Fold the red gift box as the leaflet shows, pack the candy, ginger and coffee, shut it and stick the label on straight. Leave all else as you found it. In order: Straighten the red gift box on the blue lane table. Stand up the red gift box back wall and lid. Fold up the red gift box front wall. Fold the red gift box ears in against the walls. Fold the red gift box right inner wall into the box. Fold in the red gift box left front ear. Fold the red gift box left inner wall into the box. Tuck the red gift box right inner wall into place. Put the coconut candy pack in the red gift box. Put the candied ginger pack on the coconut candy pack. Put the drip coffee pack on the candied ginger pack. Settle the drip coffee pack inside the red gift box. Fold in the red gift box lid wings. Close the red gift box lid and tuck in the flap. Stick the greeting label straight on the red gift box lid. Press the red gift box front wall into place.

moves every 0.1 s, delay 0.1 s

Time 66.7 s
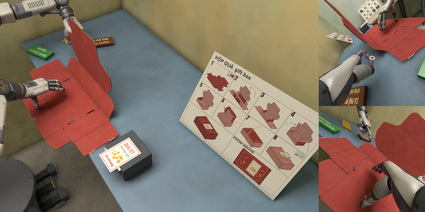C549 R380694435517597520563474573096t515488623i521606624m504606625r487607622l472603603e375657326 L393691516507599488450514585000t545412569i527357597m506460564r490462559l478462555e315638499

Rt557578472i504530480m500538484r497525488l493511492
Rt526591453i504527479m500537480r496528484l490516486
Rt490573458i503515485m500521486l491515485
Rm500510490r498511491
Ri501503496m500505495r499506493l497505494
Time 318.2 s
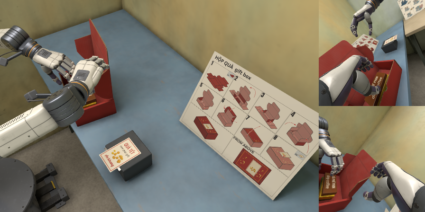C549 R443637400509581558513441580060t515510624i521584625m504584625r488584622l472587609e368630320 L408666429537592491414538533060t515491625i521416626m504416625r488415622l473413609e303656487

L521477524507475492500e526475513
L521470525505476487500e524474512
L520466524503478484500e521475511
L517464522502480481500e519476510
L515461520500482480500e517477509
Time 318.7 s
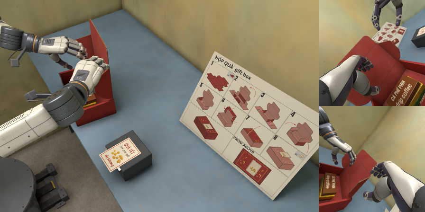C549 R443637400509581558513441580060t515509624i521584625m504584625r488584622l472587609e368630320 L419652442552584517415553502060t515491625i521416626m504416625r488415622l473413609e315644493

L511462517499485479500e514479508
L508462514499488480500e512481507
L505466511499491481500e510483506
L504470508498494483500e508485505
L502476506498496486500e506488504
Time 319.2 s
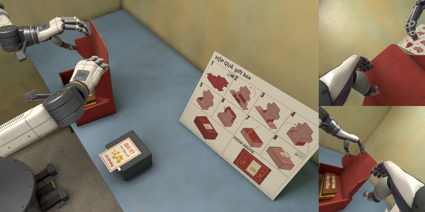C549 R443637400509581558513441580060t515509624i521584625m504584625r488584622l472587609e368631320 L424633450572563529439578484060t515491625i521416626m504416625r488415622l473413609e322634497

L501482504499497490500e504492503
L501489502500498494500e503495502
L500495501500499497500
hold
L500500500
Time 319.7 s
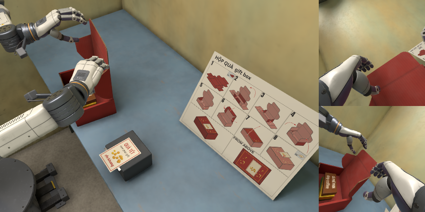C549 R443637400509581558513441580060t515509624i521584625m504584625r488584622l472587609e368631320 L425626452579553531451585481060t515491625i521416626m504416625r488415622l473413609e324630499

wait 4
L500500499
hold
hold
L509500504
L518501509
L523502512
L522506511
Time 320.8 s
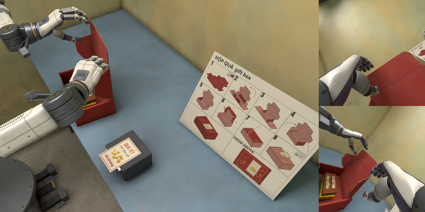C549 R443637400509581558513441580060t515509624i521584625m504584625r488584622l472587609e368631320 L428626453579553531451585481060t515491625i521416626m504416625r488415622l473413609e325630498

L516513508e502499498
L507520504501501499500
L491520496503500493500
L478516490505500486500
L475514487507500482500
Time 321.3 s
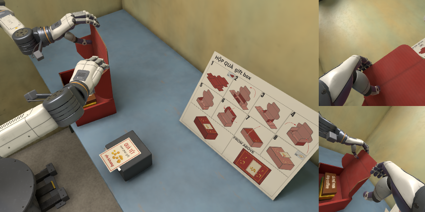C549 R443637400509581558513441580060t515509624i521584625m504584625r488584622l472587609e368630320 L433633456581550532453587482060t515491625i521416626m504416625r488415622l473413609e325631497

L479516490507500481500e491517494
L484520492507500481500e494515491
L487525493507500482500i499505500l500504501e496515488
L490530495506500485500i499507500l500506502
L493534496504500489500i499510501r500502500
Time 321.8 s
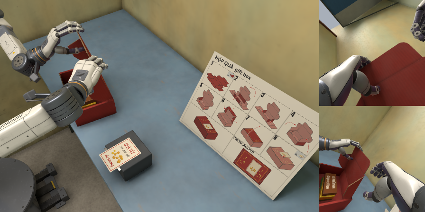C549 R443636400509581558513441580060t515510624i521584625m504584625r488584622l472587609e368630320 L423637451592517536484599494063t515491625i521409625m504416625r487414622l472406607e321639493

L496537498501500497500i500513501
L497536499498500505500i500514501r500504500l501512503
L496525500495500511500i500511500l501510502
L493518499493500516500l500509502
L494514500492500519500l500501500
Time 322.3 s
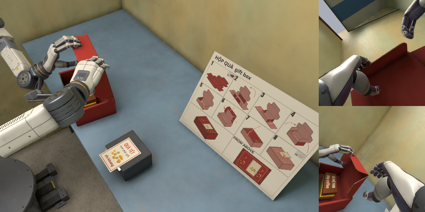C549 R444637400509581558513441580060t515510624i521584625m504584625r488584622l472587609e368631320 L419650449592513536488599496061t515491624i521416625m504415626r487415622l473416610e318645490

L498514501492500520500l500496499e495497509
L502513502493500518500m500502500r500499500l500494499
L504512503494500515500r500499500
L505510503496500512500m500505499
L504508503497500509500i500503500
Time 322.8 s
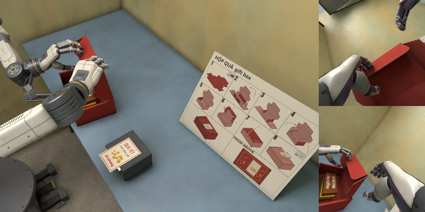C549 R443637400509581558513441580060t515509624i521584625m504584625r488584622l472587609e368631320 L418656448585542533461591485060t515491625i521419625m504413626r487415622l473413609e315644493

L503505502498500506500m501505499
Li500501500
Li500499500
Li500498500m500503500
hold
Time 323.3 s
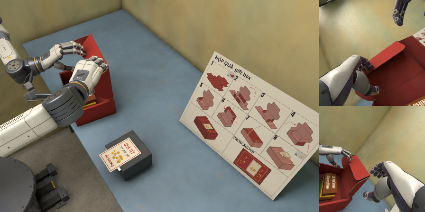C549 R443637400509581558513441580060t515509624i521584625m504584625r488584622l472587609e368631320 L418658449581550531454587482058t515491625i521420625m505416625r487415622l473413609e315644494

Li500497500
Li500497500m499503501
Le496505497
Le488516492
Le481524486
Le478528481
L501501501e477527478
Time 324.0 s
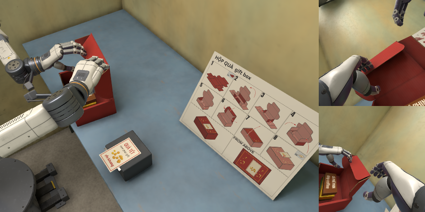C549 R443637400509581558513441580060t515509624i521584625m504584625r488584622l472587609e368631320 L418658449581550531453587482060t515491625i521416625m504415626r487415622l473413609e311649491

Le477527475
Le478526472
Lm501503499e478524470
Le479522467
Le480520464
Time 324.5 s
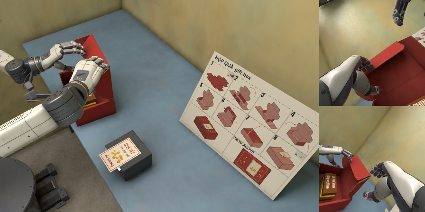C549 R443637400509581558513441580060t515509624i521584625m504584625r488584622l472587609e368631320 L418658449581550531453587482060t515491625i521416625m504416626r487415622l473413609e300662479

Le486514472
Lm500502500
hold
hold
L493493498498500504500
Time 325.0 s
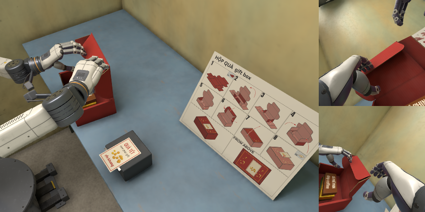C549 R443637400509581558513441580060t515509624i521584625m504584625r488584622l472587609e368630320 L418658449581550531453587482059t515491625i521416625m504416625r487415622l473413609e295667468

L486484494496500509500m500501500
L483473494495500512500
L488467496495500513500
L497458503493499514500e528490501
L506453509490499517500m499501500e546479510
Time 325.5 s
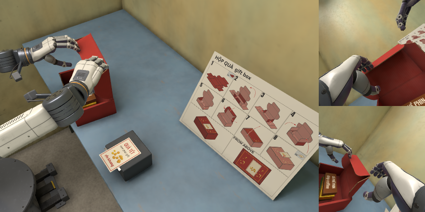C549 R443637400509581558513441580060t515509624i521584625m504584625r488584622l472587609e368630320 L413650447573562528442578478059t515491625i521416625m504417625r487415622l473413609e295667468

L513459517484499522500m500499500e556470514
L516471521480501526500e555464516
R500500500 L512483522480511526500e539467522
L506489520483522523500m500499500e522472529
L502493519484528519500
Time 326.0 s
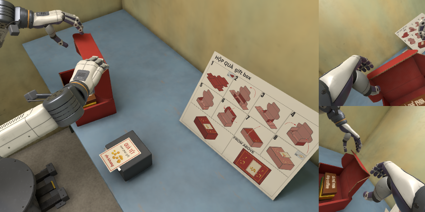C549 R444637400509581558513441580060t515509624i521584625m504584625r488584622l472587609e368630320 L417634454545589506418544464060t515491625i521416625m504416625r487415622l473413609e318654475

R500499502 L502493518484529518500
R502501508 L504494519484530518500
R505502515 L506496519486529516500
R507503520500499500500 L506502518493525502500
R507503521 L505509517500520485500
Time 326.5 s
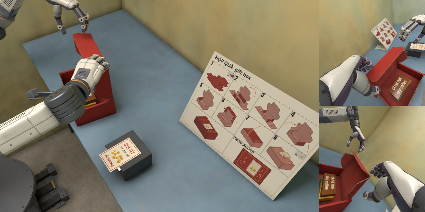C549 R444637403509581558513441580060t515509624i521584625m504584625r488584622l472587609e368630322 L417631461508595469401509504060t515491625i521416625m504416625r487415622l473413609e326640486

R505503521 L504514516504517473500
R505501521 L504515517506515467500
R506502521 L507516516507514465500
R507502519499499500500 L509517516507513467500
R504502513 L507512511505508478500
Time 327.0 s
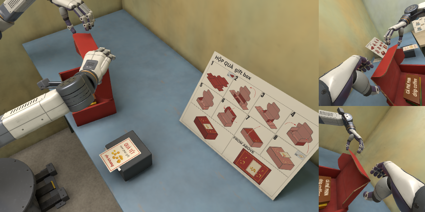C549 R447638413508581558512441580060t515509624i521584625m504584625r488584622l472587609e371627332 L421636469536588469418546535060t515491625i521416625m504416625r487415622l473413609e316647489

L503506505
hold
hold
hold
hold
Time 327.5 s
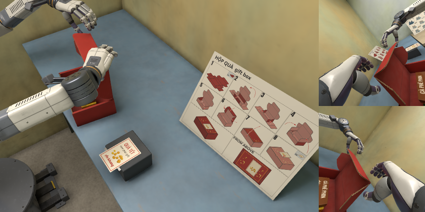C549 R448638417508581558511442581060t515509624i521584625m504584625r488584622l472587609e372625336 L423639472550581469431559543060t515491625i521416625m504416625r487415622l473413609e312651488

hold
L500500501
hold
hold
hold
R499506506 L503506495
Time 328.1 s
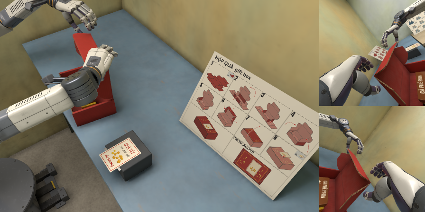C549 R448638417508581558511442581060t515509624i521584625m504584625r488584622l472587609e372625336 L423639472550581469431559543060t515491625i521416625m504416625r487415622l473413609e312651488

R497511511 L506511490
R495515515 L509515486500501500500
R494513514 L508514487
R490511511 L502511486
R485508505 L494508486
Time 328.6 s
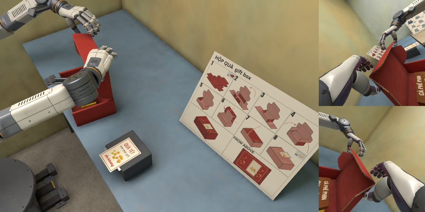C549 R447643421508581558511442581061t515509624i521584625m504584625r488584622l472587609e371627338 L426644468550581469431559543060t514491624i521416625m504416625r487415622l473413609e313652485

R481505498 L486505486t501499500e488512492
R478504492 L480503487t501498500
R476504490501500500500e487518474 L477503487t502498500
R476504489t501502500 L476504488t503497500
R476505489t502503500 L476505489
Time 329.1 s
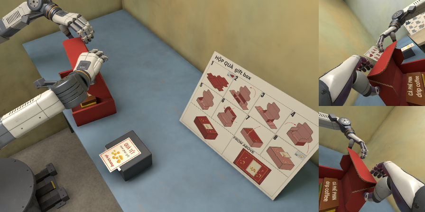C549 R438646420508581557511442581062t514508624i521585625m504584625r488584622l472587609e366635331 L419646462550581469431559543061t513492624i521416625m504416625r487415622l473413609e307657482

R476507489 L477507489t503497500
R477509489 L478509489
R478510490 L478511489t502497500
R479513490 L478513490
R480514491 L480514490
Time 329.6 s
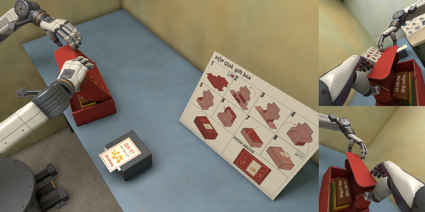C549 R426650415508581558511441580060t516510624i521585625m504584625r488584622l472587609e359643320 L408650457550581469431559543060t515491624i521415625m504416625r487415622l473413609e296662481

R481516491 L481516491
R482517491t499499500 L482518491t499501500
R483519491 L483520492
R485518493 L485519492i501503500
R490512495 L490513495t499501500
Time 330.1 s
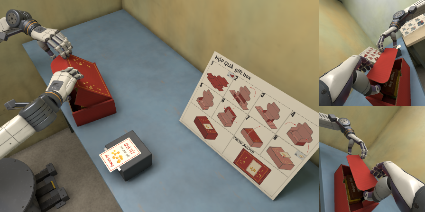C549 R416657411508581558511441580060t515510624i521584625m504584625r488584622l472587609e351649313 L398658452550581469432559543059t516489624i521414625m504416625r487415622l473413609e285666478

R496505498 L496506498
Le500502496
hold
Li499503500
hold
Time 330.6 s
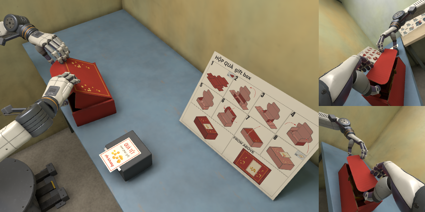C549 R414661409508581558511441580061t515509624i521584625m504585625r488584622l472587609e348650311 L395661451550581469432559543059t515490624i522415625m504416625r487415622l473413609e281668476

hold
L500495507502502504500t500506500i499497500m500494500r500495500l500498500
L500490513505505509500t500517500i499487500m500484500r500484500l500489496
L511491517508508512500i499485500l500489496
L523497516510511514500l500491496
Rm500499500 L533505514511512514500t500503500i500495500l499494497
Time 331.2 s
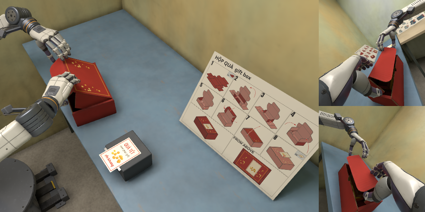C549 R414660409508581558511441580061t515509624i521584625m504585625r488584622l472587609e348650311 L396659455540587471429550550085t515504625i521404626m504403625r487402622l473406607e288664483

Rm500499501 L536509511512512513500
L534512507512512512500
L531513504511510511500
L522516502509507508500
R500500499 L513517500507504506500
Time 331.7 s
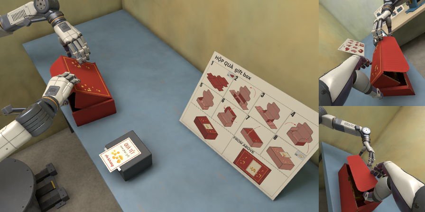C549 R414660409508581558511441580061t515509624i521584625m504585626r488584622l472587609e348650311 L411664460515598484434522571092t515507625i520399626m504400625r487399622l473403606e314649489

R501494496 L503514498
R499489491500501500500 L498508497
R484492487501503500500m500499499e488500478
R466502488502506500500 L498501499i501501500
R460511499503512499500
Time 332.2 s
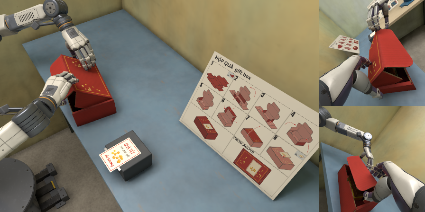C549 R412658407509581558513441580060t515509624i521584625m504584626r488584622l472587609e347650307 L414669460509599489435514575092t515507625i520399625m504400625r487399622l473403606e318647487

R463516511504518499500e464515482 Li502501500
R467517520504521498500e463520496 Li502501500
R472513524505521497500e456531516
R477510526506520496500e442542541
R481509526506521496500e429544560
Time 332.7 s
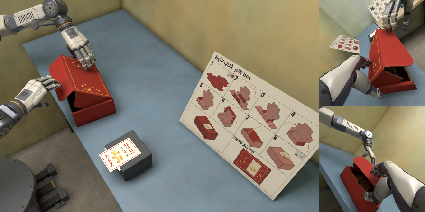C549 R395664412528577558533436570060t515509624i521584625m504584625r488584622l472587609e328659302 L414669460509599489435514575092t515507625i521399625m504400625r487399622l473402606e318647487

R481511529506524496500e417536575
R481512532506527495500e408522588
R485510526505522496500e425508574 Li501502501
R492506514502512497500e459500541
Re488499513
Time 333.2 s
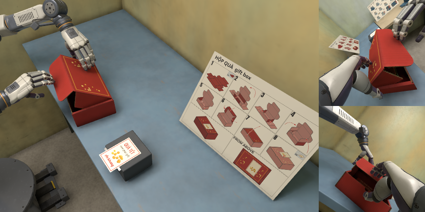C549 R387668425554568550551426545060t515509624i521584625m504584625r488584622l472587609e290674336 L414669460509599489435514575092t515507625i521399625m504400625r487399622l473402606e318647487

R501501499
Li501503501
R499501503
R500504511e504500505
R502507516e507500508 L499502500
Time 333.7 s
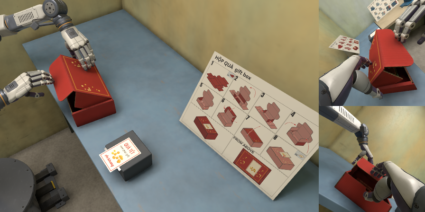C549 R387669426556567548551426543060t515509624i521584625m504584625r488584622l472587609e287673340 L414669460509599489435514575092t515507625i521399626m504400625r487399622l473402606e318647487

R505511513e510500504
R506513508e511501499 Li502503500
R508513505m500501500e512501497 L500501500
R509512504e512501499 L500501499
R510511504e512500500 L499501499501500501500i501503501
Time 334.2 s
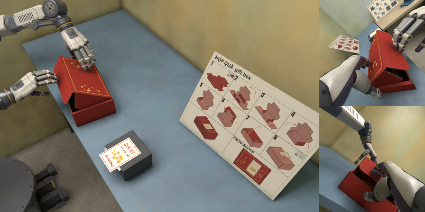C549 R389674431556567549551426543060t515509624i521584625m504584625r488585622l472587609e292674341 L413669460509599489435514575092t515507625i522400625m504400625r487399622l473402605e318647487

R510509505r499500499e511500501 Li500502501
R509507504e511500501 L499501500
R507506503e509500501
R505504502r499501500e506500500
Re503500500 L500501500
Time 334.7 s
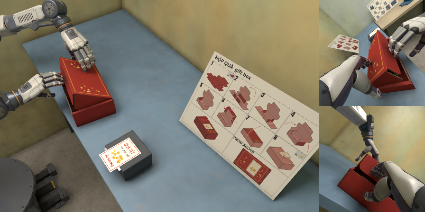C549 R393678433556567548551426543061t515509624i521584625m504585625r487584621l472587609e297674341 L413670459509599490435513575092t515507625i521400625m504400625r487399622l472401605e318647487

Rr500502501
hold
hold
R501502501
R503506503 L499502499501500501500i500502500
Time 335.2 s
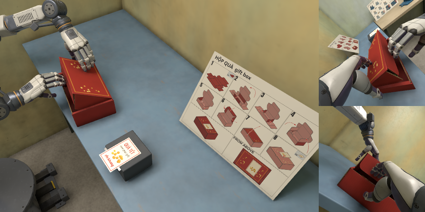C549 R394678433556567548551426543061t515509624i521584625m504585625r487584621l472587609e297674341 L413670459509599490435513575092t515507625i521400625m504400625r487399622l472401605e318647487

R503509503e505500500 L498503499502500501500
R501508502r500502501e504500498 L498504499502500501500
R499506500 L498504499502500501500
R498504499 L497505498502500502500
R497503498r500502500 L497506498i501502501
